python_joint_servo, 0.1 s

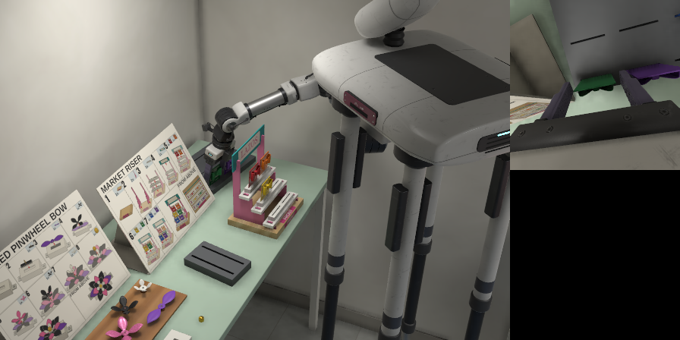R joints 19 91 -105 105 -106 67 60, 699 288 850, 22 13 -97, 51 -86 0, 77. Torso joints 677. Base. Camera -1133 1014 2113, 76 -36 -54, -43 -90 0
arm.servo_j([0.337, 1.596, -1.828, 1.840, -1.851, 1.174, 1.051])
arm.gripper.move(0.077)
torso.move(0.677)
base.move(0.000, 0.000, 0.000)

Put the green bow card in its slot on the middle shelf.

arm.gripper.move(0.037)
